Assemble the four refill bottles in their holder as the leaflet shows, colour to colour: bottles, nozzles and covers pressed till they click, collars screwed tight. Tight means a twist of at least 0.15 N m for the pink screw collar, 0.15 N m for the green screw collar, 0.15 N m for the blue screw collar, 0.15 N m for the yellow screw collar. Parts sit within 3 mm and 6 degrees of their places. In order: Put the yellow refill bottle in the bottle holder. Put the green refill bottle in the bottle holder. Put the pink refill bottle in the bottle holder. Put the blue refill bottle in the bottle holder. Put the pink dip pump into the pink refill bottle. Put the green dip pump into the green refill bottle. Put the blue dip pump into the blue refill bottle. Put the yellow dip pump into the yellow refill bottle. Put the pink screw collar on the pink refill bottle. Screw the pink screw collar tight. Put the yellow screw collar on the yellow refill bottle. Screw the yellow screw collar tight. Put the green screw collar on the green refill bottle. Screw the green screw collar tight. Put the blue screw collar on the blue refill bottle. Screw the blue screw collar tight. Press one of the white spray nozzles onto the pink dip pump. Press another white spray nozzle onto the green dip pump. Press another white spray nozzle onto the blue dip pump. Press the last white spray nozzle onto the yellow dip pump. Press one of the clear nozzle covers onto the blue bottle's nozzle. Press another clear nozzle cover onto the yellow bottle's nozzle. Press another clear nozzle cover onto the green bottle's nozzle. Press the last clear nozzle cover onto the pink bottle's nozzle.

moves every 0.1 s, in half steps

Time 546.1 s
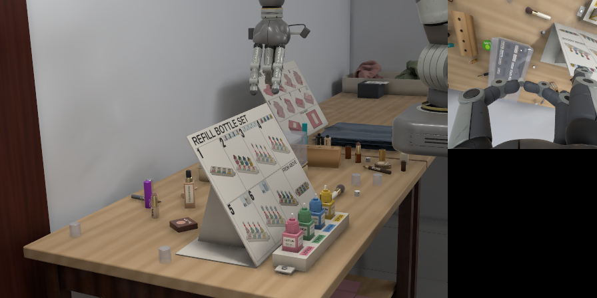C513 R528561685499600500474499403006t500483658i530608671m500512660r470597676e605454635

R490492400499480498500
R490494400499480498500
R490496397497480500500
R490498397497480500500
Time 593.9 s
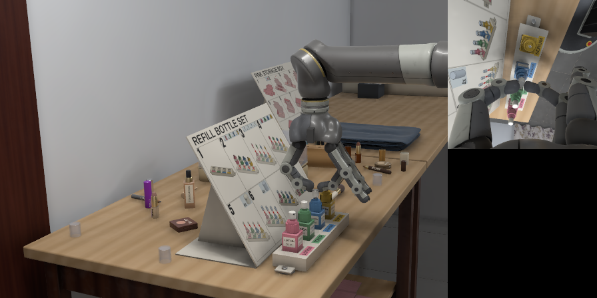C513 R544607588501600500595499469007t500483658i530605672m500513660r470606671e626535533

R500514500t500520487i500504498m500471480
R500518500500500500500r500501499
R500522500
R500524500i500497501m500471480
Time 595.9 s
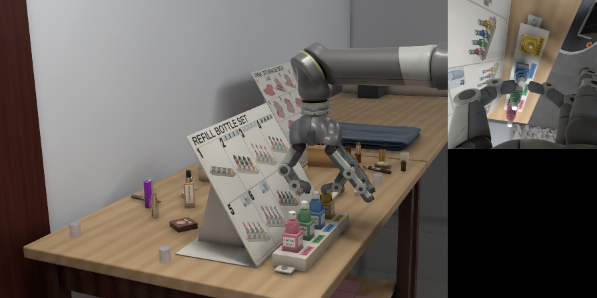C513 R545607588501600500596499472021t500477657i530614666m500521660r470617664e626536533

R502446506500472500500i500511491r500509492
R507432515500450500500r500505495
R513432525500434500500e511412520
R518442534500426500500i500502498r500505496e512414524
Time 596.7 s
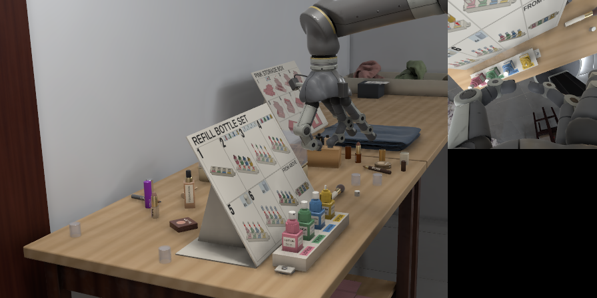C513 R551586600501600500580499559021t500477658i530624657m500521660r470624658e630500544

R523478546501426502500
R524484548500428500500
R524488548502428499500
R525490546502428499500
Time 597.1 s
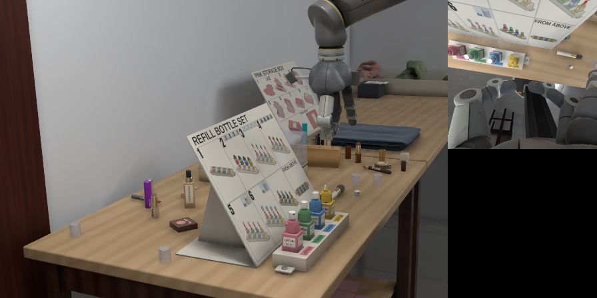C513 R557582612500600501528499596021t500477658i530625657m500521660r470625657e633484555

R525492546502428499500
R525496549501428502500
R525500549500426500500
R525502549502426499500e510452569
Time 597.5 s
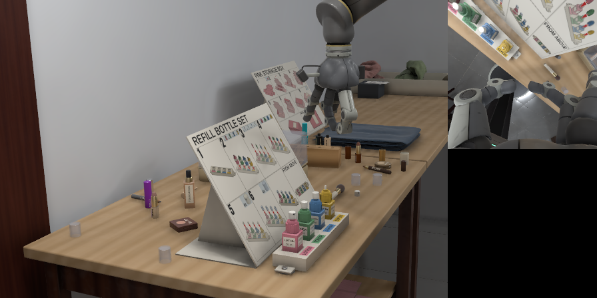C513 R562581622500600501471499596021t500477658i530625657m500521660r470625657e636469571

R525506549503428500500e511458566
R525508546500428500500e510460572
R524510548500428500500
R525514549500428500500
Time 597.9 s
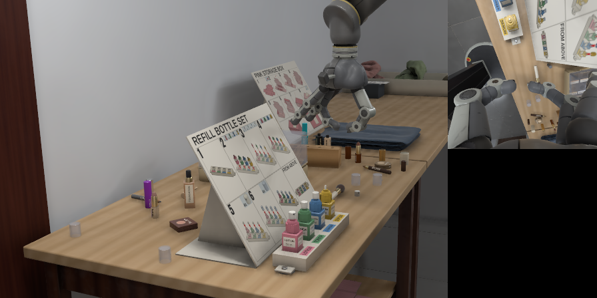C513 R568584633499600500424499565021t500477658i530625657m500521660r470625657e638460588

R525518546502428499500
R524520548503428500500
R523524546501428502500
R524528545500428500500e488496541
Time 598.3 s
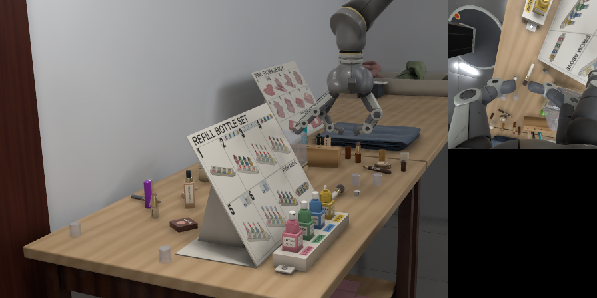C513 R573589644498600500401498513021t500477658i530625657m500521660r470625657e639456603

R521532545500428500500e479500531
R520538540502426499500
R522542542502426499500
R520548540501428502500
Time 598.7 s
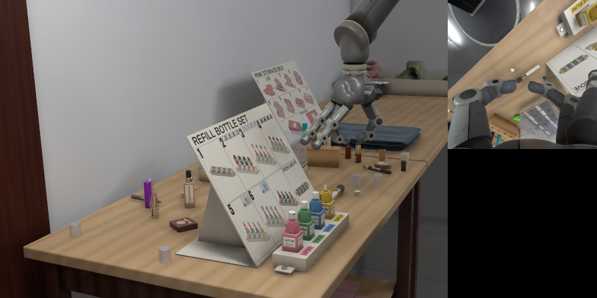C513 R578598653499600499410499457021t500477658i530625657m500521660r470625657e633457610

R518556537501428502500
R517566533500428500500
R514572530500432500500e441528538
R512576524501440502500e441530541
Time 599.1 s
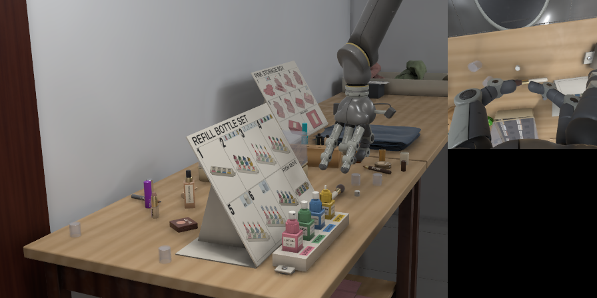C513 R581613660500600499444499417021t500477658i530625657m500521660r470625657e621461619

R508574516501448502500e446532547
R505562509500462500500e459528544
R503544503498476501500e473520533
R500520500500488503500
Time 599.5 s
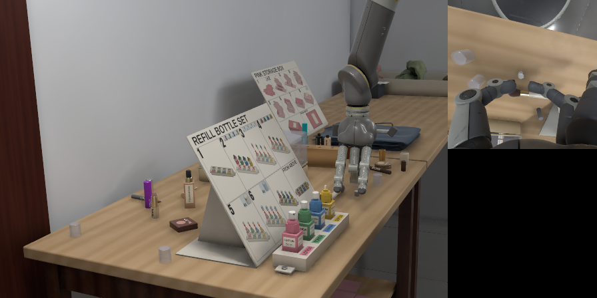C513 R582625662500600499468499405021t500477658i530625657m500521660r470625657e611468628

hold
hold
hold
R501510502
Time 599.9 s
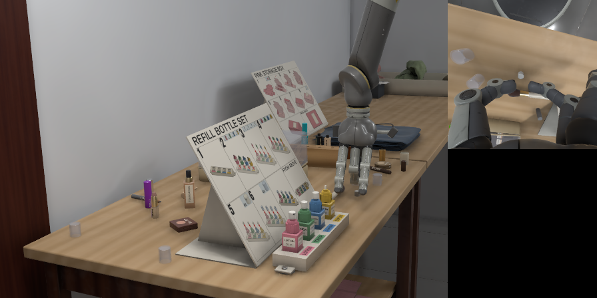C513 R582626662499600499468499405021t500477658i530625657m500521660r470625657e611468628

R504522502
R504526502t500502499i500498502m500497499r500498502
R501524502t500503500i500501500m500498501r500501500
R500518500t500502499i500499501m500498499r500499501
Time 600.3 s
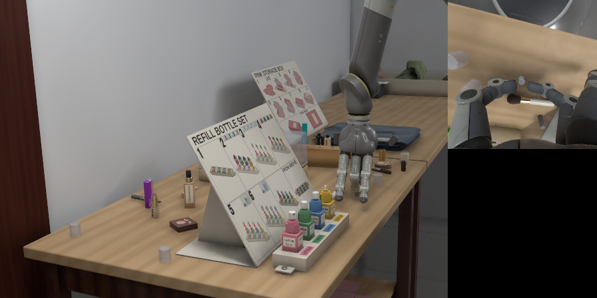C513 R583631662499600499468499405017t500478658i530625657m500519660r470625657e607471632

R500512500t500501500i500500499m500499500r500500499
R500506500t500501499i500499501m500497499r500499501
Rt500499501i500502498m500501501r500502498
Rt500502499i500503498m500497499r500502498
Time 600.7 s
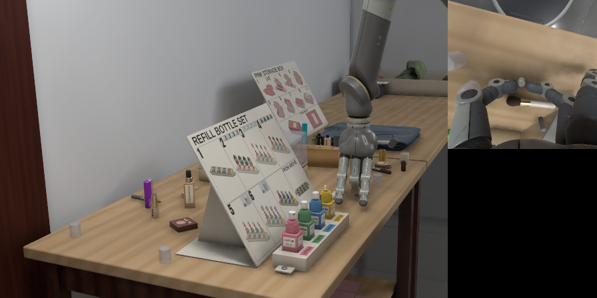C513 R583632662499600499468499405015t500479657i530622660m500517659r470622660e606472633

Rt500503501i500503497m500497501r500503497
Rt500505500m500496500
Rm500496501
Rt500504500m500496500
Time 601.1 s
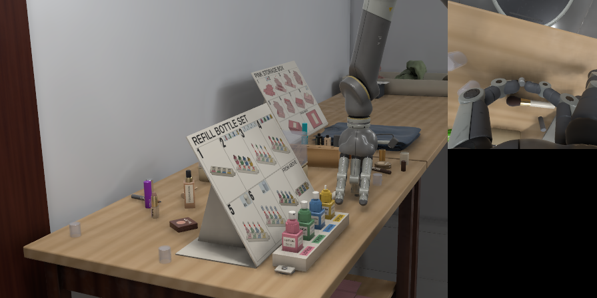C513 R583632662499600499468499405007t500483658i530624657m500514660r470621660e606472633

Rt500504500m500495500
Rt500500499m500498498
Rt500502498i500495504m500494496r500501499
Rt500504496i500493506m500491494r500497503
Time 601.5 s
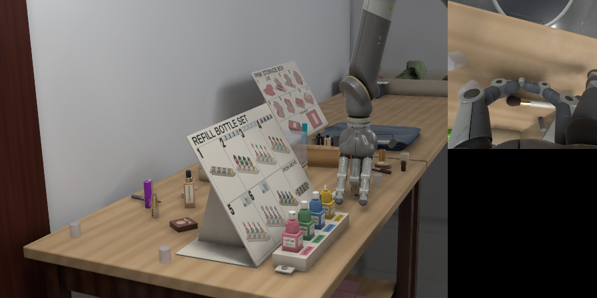C513 R583632662499600499468499405007t500483658i530622659m500513660r470620661e606472633

Ri500492506r500493506
Rt500506497i500492506m500491496r500492506
Ri500492506r500493505
Ri500492505r500494504
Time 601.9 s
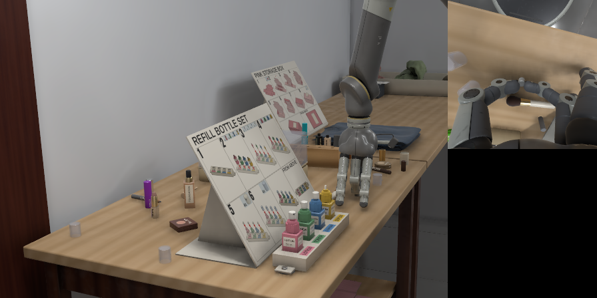C513 R583632662499600499468499405007t500483658i530612666m500513660r470611668e606472633

Ri500492505m500490495r500494504
R500496500i500492505r500493504
R500476500i500492505
R497450497500498500500i500492505r500495502
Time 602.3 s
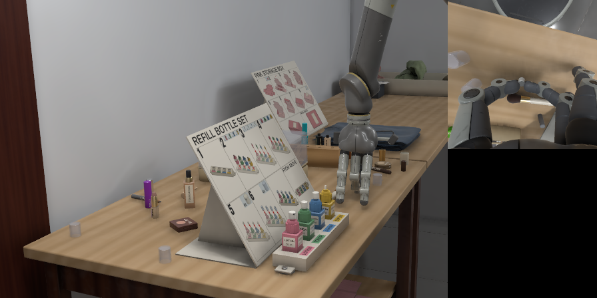C513 R583629662499600499468499405007t500483658i530602673m500513660r470604672e608470632

R489426486500494500500i500492504r500495502
R478412474500492500500r500494503
R468414459500490497500r500494503e558464442
R458424446500488497500i500498501r500495502e548474448
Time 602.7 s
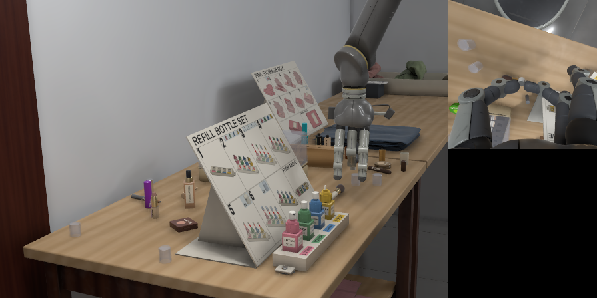C513 R577610655499600499475499403007t500483658i530596676m500513660r470597675e621461621

R450438433502486499500e538482458
R447450427500486500500e527490467
R447460420499486498500
R449470413499486498500
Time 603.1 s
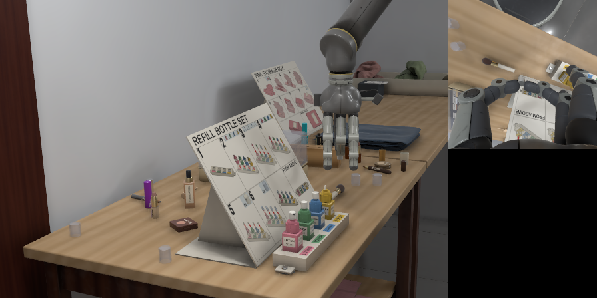C513 R565599638500600499485499401007t500483658i530595676m500513660r470595676e628458613

R453480409500488500500
R456488406500488500500
R461498405500486500500
R465508404498486501500e484514462
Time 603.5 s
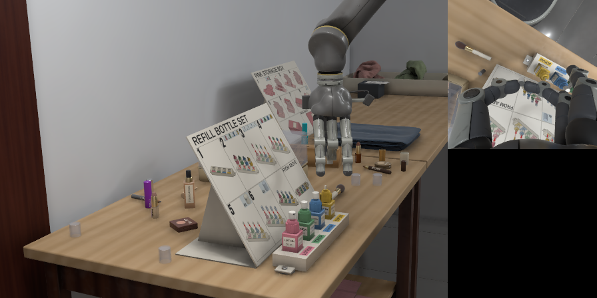C513 R556598617500600500496500400007t500483658i530595676m500513660r470595676e627460606

R473516414498488501500e481516461
R480524428498488501500e479518468
R487526456498490501500
R493522479
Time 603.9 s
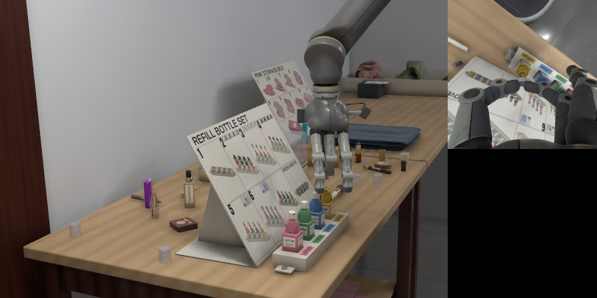C513 R552603603500600499503499400007t500483658i530595676m500513660r470595676e622464599

R501512494
hold
hold
hold
R500502500
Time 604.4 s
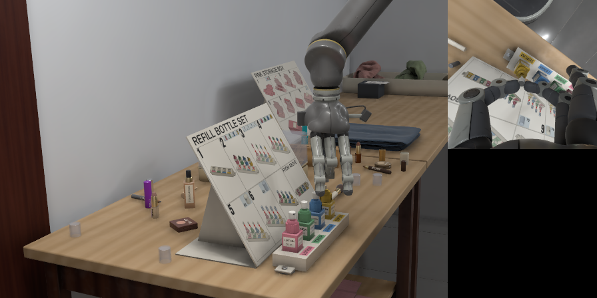C513 R552604603500600499503499400007t500483658i530595676m500513660r470595676e621464598

R500504500
R500508500
R500508500500498500500
R501508502
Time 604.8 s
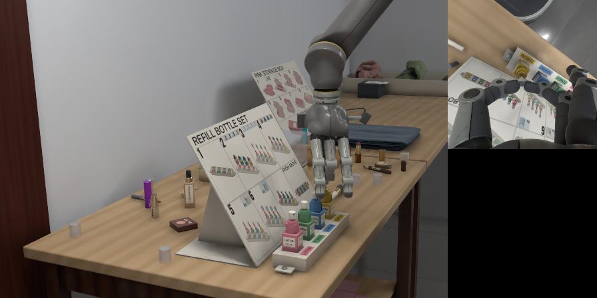C513 R552605603500600499504499400007t500483658i530595676m500513660r470595676e620465598

R501506502
R500506500
R500504500
R500504500
